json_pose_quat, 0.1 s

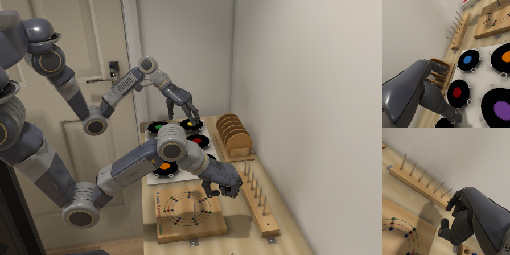R 571 -209 115, 9 -1 -100, 100 0 9, 9, tips 17 30 107, 18 64 108, 6 43 74, -10 40 66, -21 39 60. L 515 209 130, 19 -1 -98, -69 71 -14, 96, tips 15 12 123, 23 -106 124, 6 -106 125, -10 -40 66, -21 -39 60. Base. Camera 402 -830 704, 12 86 -50, 99 -15 -3
{"right": {"position": [0.571, -0.209, 0.115], "rotation": [0.033, 0.707, 0.705, 0.028], "gripper": 0.009, "thumb": [0.017, 0.030, 0.107], "index": [0.018, 0.064, 0.108], "middle": [0.006, 0.043, 0.074], "ring": [-0.010, 0.040, 0.066], "little": [-0.021, 0.039, 0.060]}, "left": {"position": [0.515, 0.209, 0.130], "rotation": [0.086, -0.382, 0.919, -0.043], "gripper": 0.096, "thumb": [0.015, 0.012, 0.123], "index": [0.023, -0.106, 0.124], "middle": [0.006, -0.106, 0.125], "ring": [-0.010, -0.040, 0.066], "little": [-0.021, -0.039, 0.060]}, "base": [0.000, 0.000, 0.000]}

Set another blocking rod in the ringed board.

{"right": {"position": [0.624, -0.213, 0.114], "rotation": [0.035, 0.708, 0.705, 0.030], "ring": [-0.010, 0.041, 0.067]}, "left": {"ring": [-0.010, -0.039, 0.067]}}
